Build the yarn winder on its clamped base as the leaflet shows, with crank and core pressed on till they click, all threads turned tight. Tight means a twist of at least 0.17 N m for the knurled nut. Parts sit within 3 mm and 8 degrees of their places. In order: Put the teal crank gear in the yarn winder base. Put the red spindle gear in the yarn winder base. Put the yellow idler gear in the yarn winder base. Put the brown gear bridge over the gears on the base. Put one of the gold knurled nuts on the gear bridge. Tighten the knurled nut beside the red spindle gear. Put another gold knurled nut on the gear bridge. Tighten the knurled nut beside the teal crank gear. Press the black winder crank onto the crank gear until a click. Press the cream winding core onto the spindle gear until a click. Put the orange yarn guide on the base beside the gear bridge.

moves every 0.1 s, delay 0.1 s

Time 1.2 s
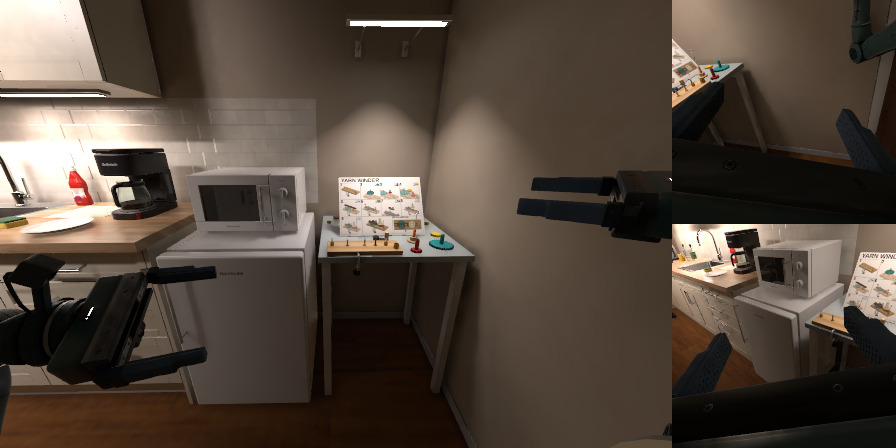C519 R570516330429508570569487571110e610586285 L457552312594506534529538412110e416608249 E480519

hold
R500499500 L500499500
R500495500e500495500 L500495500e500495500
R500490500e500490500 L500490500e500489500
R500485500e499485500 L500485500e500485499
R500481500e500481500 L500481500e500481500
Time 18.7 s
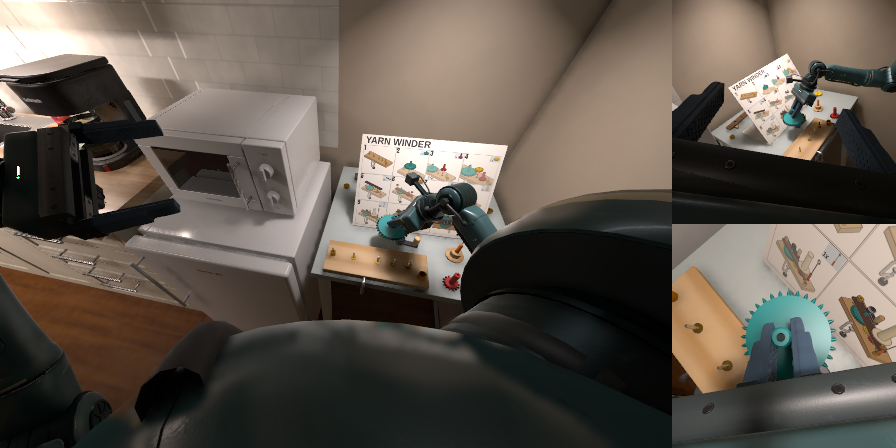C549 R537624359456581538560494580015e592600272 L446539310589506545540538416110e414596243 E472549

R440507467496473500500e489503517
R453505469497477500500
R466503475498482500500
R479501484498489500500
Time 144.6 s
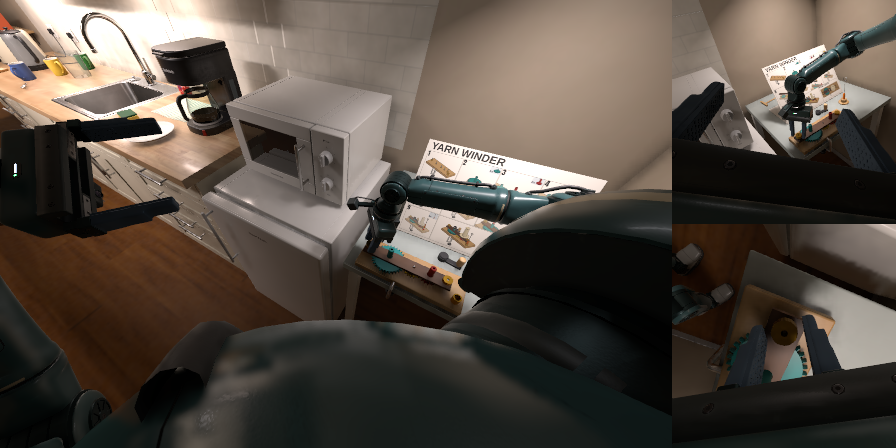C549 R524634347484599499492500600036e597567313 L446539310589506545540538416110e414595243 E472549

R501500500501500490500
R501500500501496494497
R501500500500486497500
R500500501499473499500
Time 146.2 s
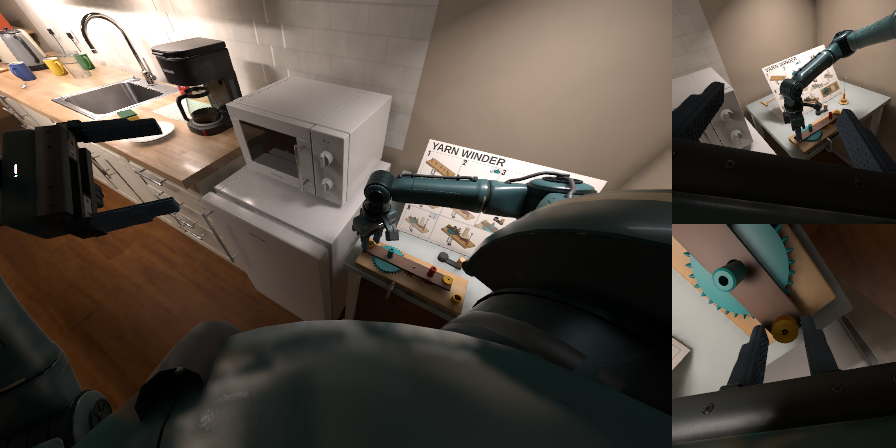C549 R524634348500600500422500437033e592564319 L446539310589506545540538416110e414595243 E472549

R500500500499447500500e500492504
R500500500500446500500
R500499500500447500500
R500500500499447499500
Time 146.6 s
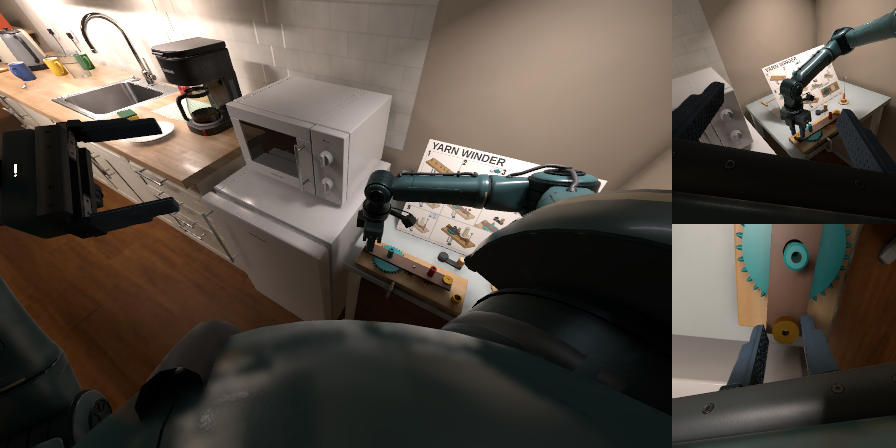C549 R524634348500600500492500400033e592561320 L446539310589506545540538416110e414595243 E472549

R500500501499447499500
R500500500499446500500
R500500500499447500500
R500500500499446500500
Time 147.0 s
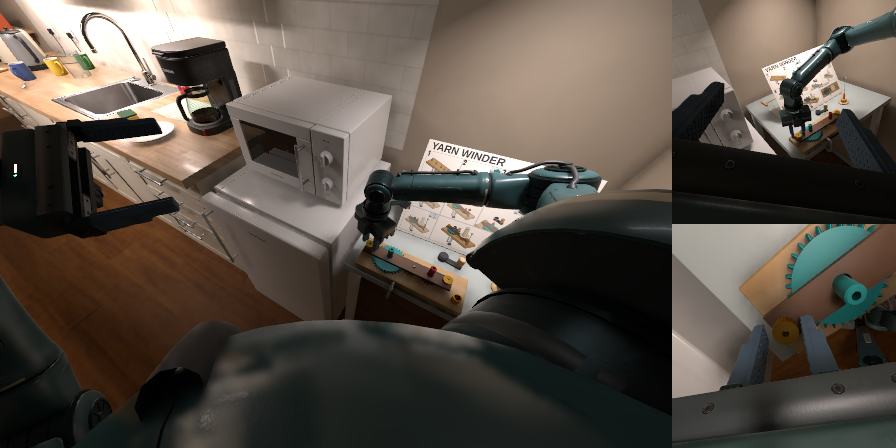C549 R524634348500600500565500424033e592560321 L446539310589506545540538416110e414595243 E472549

R500500500500446500500
R501500500500447499500
R500500500499447499500
R499500501499447500500e499494503
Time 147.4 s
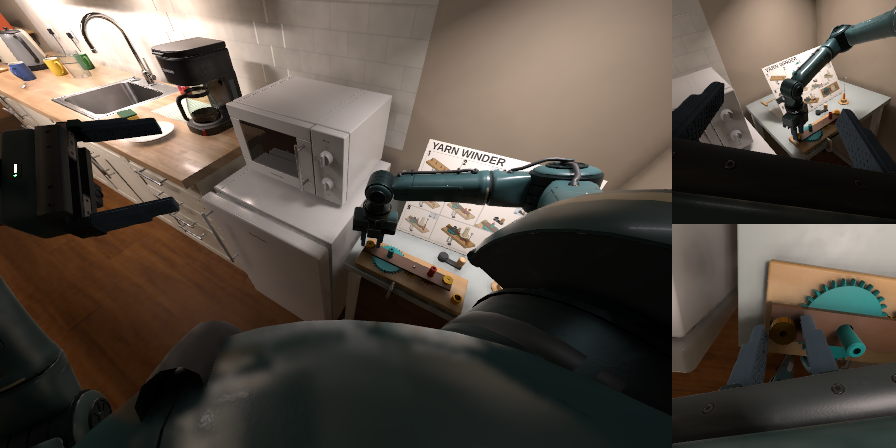C549 R524634348500600500600500494033e592559321 L446539310589506545540538416110e414595243 E472549

R500500500499447500500
R500499500499451500500
R500500500499461500500
R500500500500474500485
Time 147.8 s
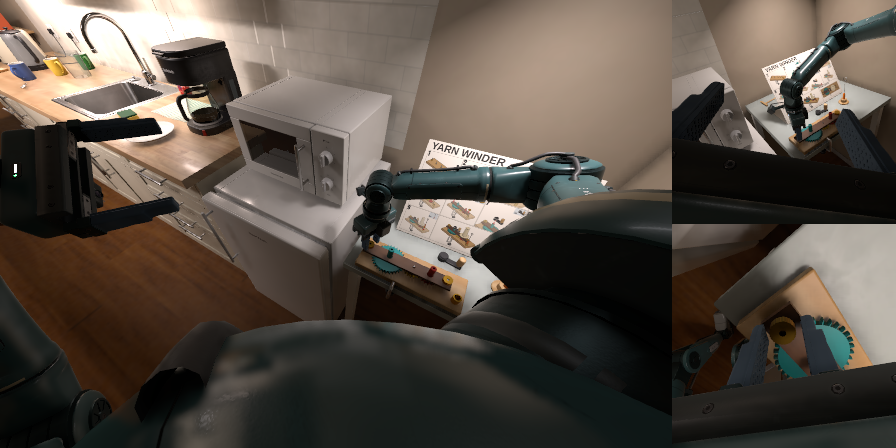C549 R524634348500600500575500566033e591557322 L446539310589506545540538416110e414595243 E472549

R500500500
R500500500500503500500
R501500501500514500500
R501500501501519500500
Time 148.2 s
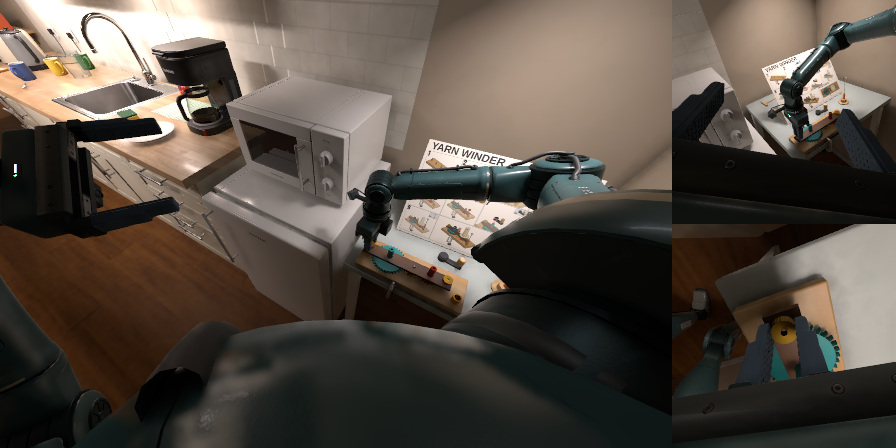C549 R524634347500600500560500580023e592557322 L446539310589506545540538416110e414595244 E472549

R501500501501520500494
R501500501500518500500
R501500501500518499500
R501500501501518499500
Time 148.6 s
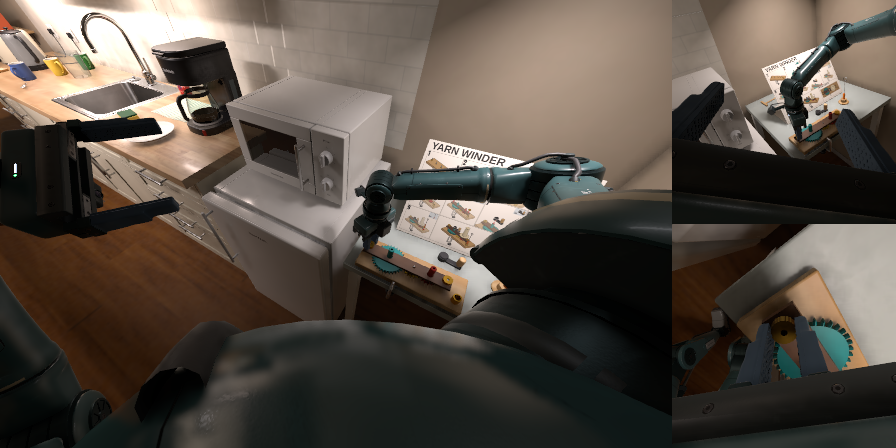C549 R524634347499600500580501561023e592557322 L446539310589506545540538416110e414595244 E472549

R501500501501518500500
R501500501501523500500
R501500501501536500500
R501500501501547500500e500500500
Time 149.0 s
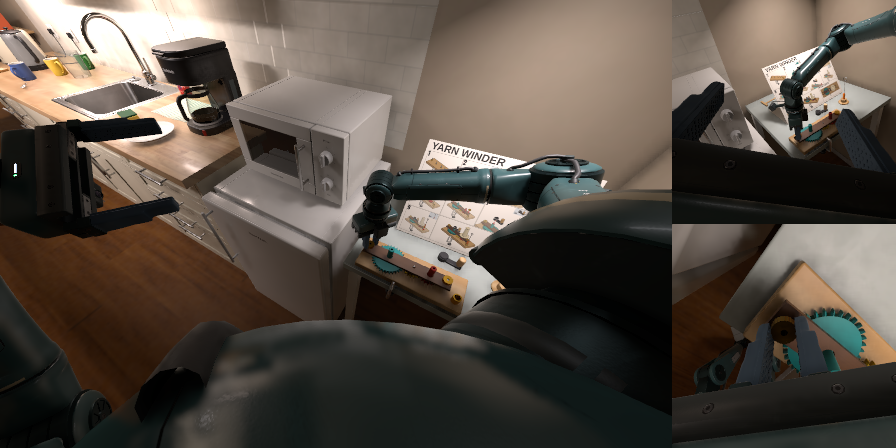C549 R524634347500600500594500535023e592558322 L446539310589506545540538416110e414595244 E472549

R501500501501551500500
R501500501501552500500
R501500501501552500500
R501500501501552500500
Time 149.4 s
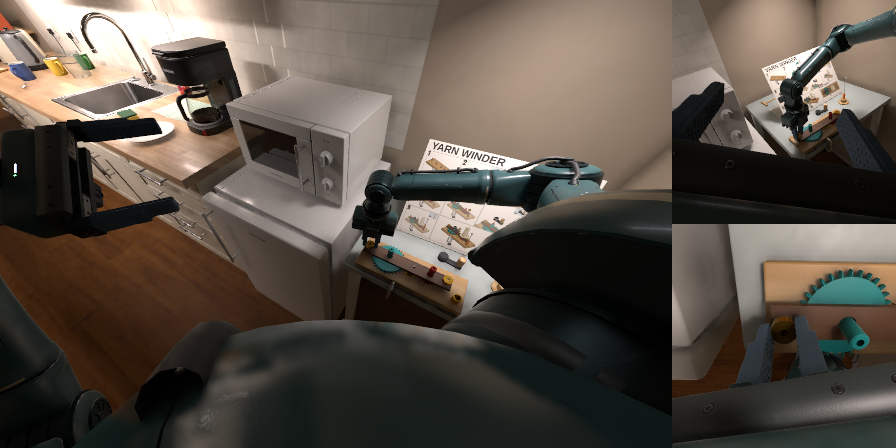C549 R524634347500600500593500464023e592559321 L446539310589506545540538416110e414595244 E472549

R500501501501553500500
R500501501501553500500
R500501501501552500500
R500501501501551500500e501501499
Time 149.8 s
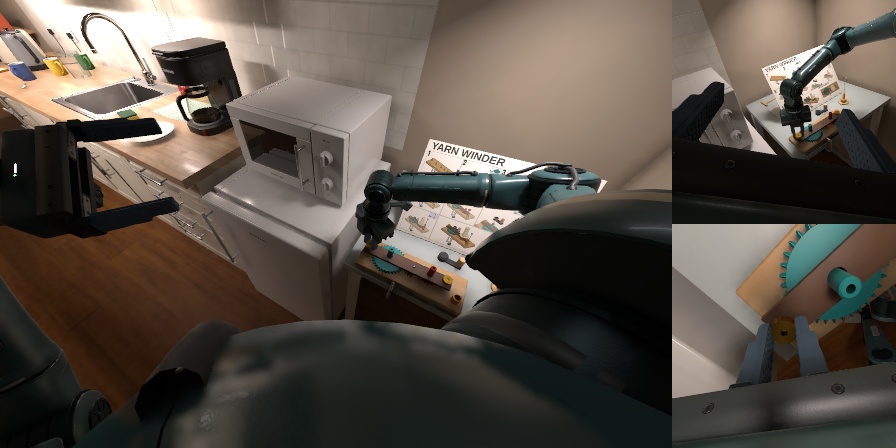C549 R524634348500600499541500409023e592561321 L446539310589506545540538416110e414595244 E472549

R500501501502552500500
R500501501502552500500
R500501501502552500500
R500501501501552500500
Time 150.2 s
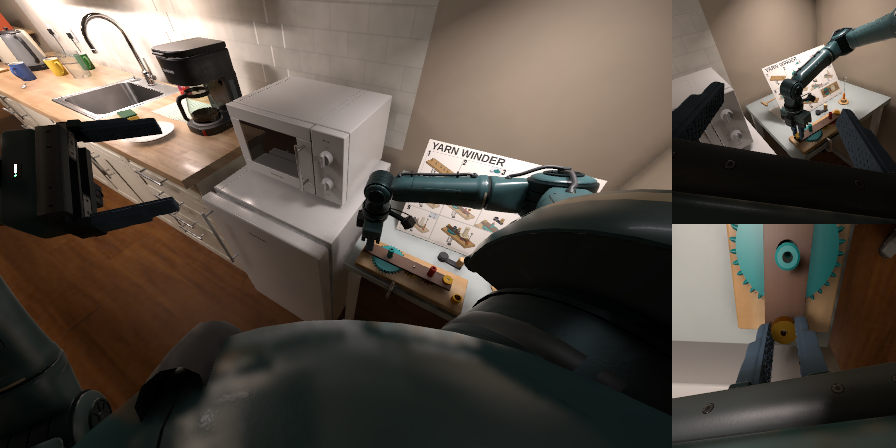C549 R524634347500600500466500406023e592562320 L446539310589506545540538416110e414595244 E472549

R500501501501552500500
R500501501502552500500
R500501501502552500500e501502498
R500501501501552500500
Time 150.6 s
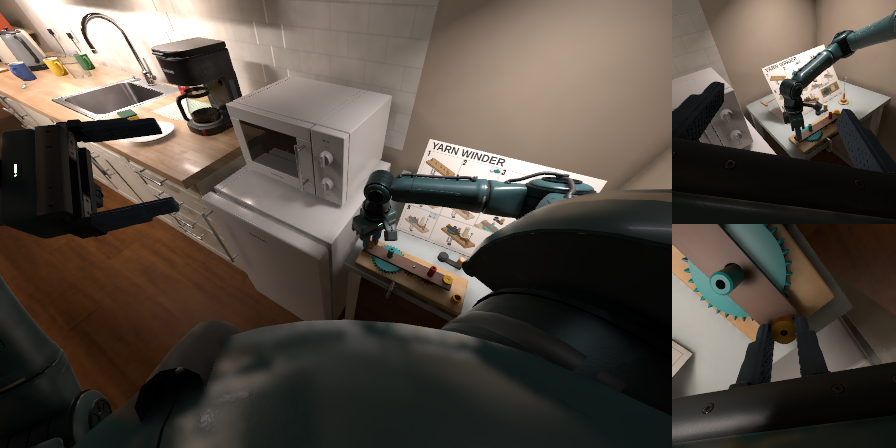C549 R524634347500600499410500457023e592565319 L446539310589506545540538416110e414595244 E472549

R500501501501552500500
R500501501502552500500
R501501501502552500500
R501501501501552500500
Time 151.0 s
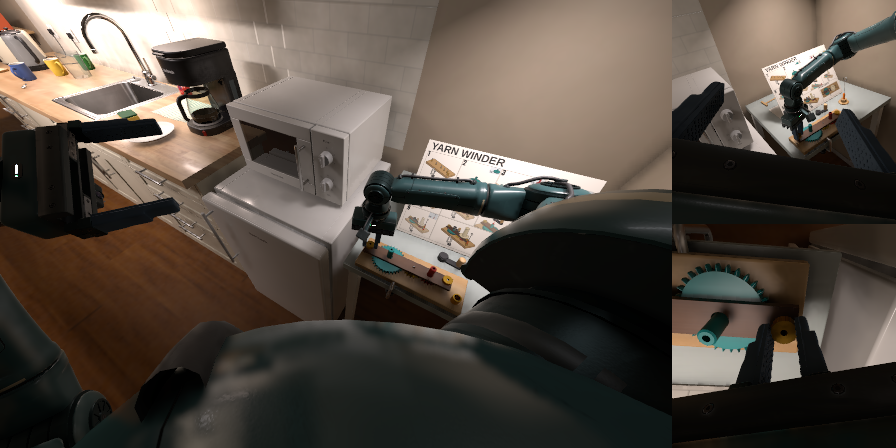C549 R524634347500600500405500532023e592567318 L446539310589506545540538416110e414595243 E472549

R500501501501551500500e500504498
R500501501501552500500
R501501501502552500500
R501501501502547500500
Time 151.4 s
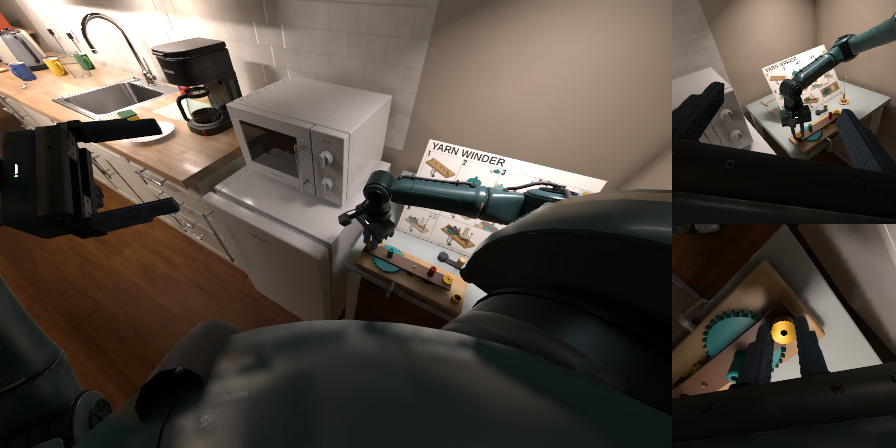C549 R524634348500600499455501589023e591569317 L446539310589506545540538416110e414595243 E472549

R501501501501537500500
R501501501501526500500
R501501501501513500500
hold
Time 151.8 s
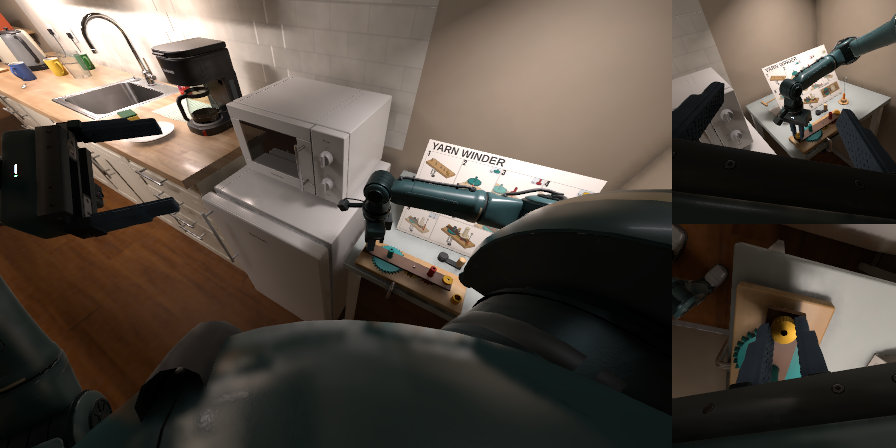C549 R524634348500600499510501600023e591572315 L446539310589506545540538416110e414595243 E472549

hold
R500500500500500500500
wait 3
R500500500500498500511
R500501500500488500500
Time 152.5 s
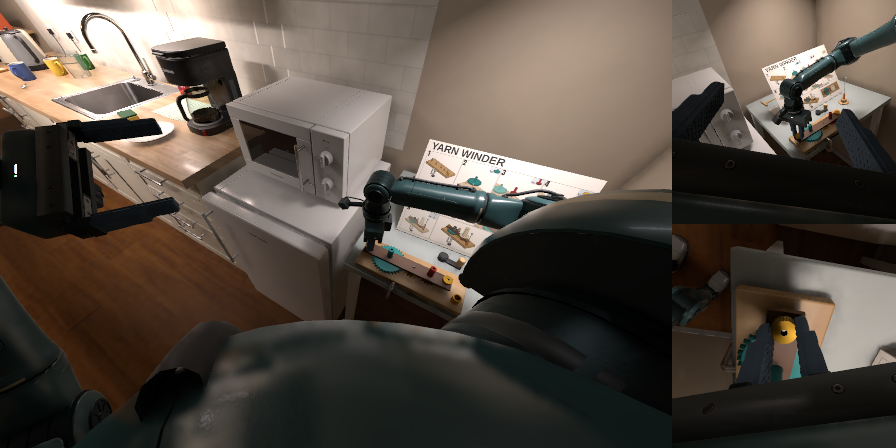C549 R524634348500600499513501599023e591572315 L446539310589506545540538416110e414595243 E472549

R501501501500477500500
R500500501500464500500
R500500500500454500500
R500500499499449500500
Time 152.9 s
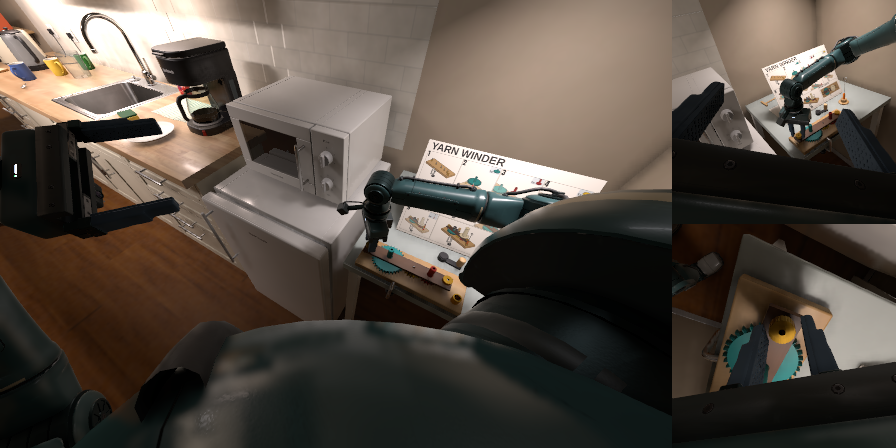C549 R524635348500600500481500598034e592571316 L446539310589506545540538416110e414595243 E472549

R500500500499448499500
R500500500499448499500
R500500500499448500500
R500500500499449500500e501491504
